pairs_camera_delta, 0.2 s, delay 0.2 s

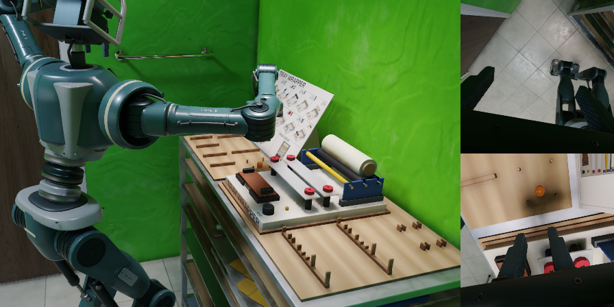R 105 -52 1496, -4 93 37, 94 -9 32, 29. L -516 -394 1777, -3 93 37, 75 27 -60, 110. Base. Camera 640, 3 -93 -37

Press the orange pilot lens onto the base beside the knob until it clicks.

R: position x=-1 y=+35 z=+60 rotation rx=+0.2 ry=+0.1 rz=-0.2 | L: position x=+0 y=+0 z=+0 | base forward=+0 left=+0 turn_left=+0.0
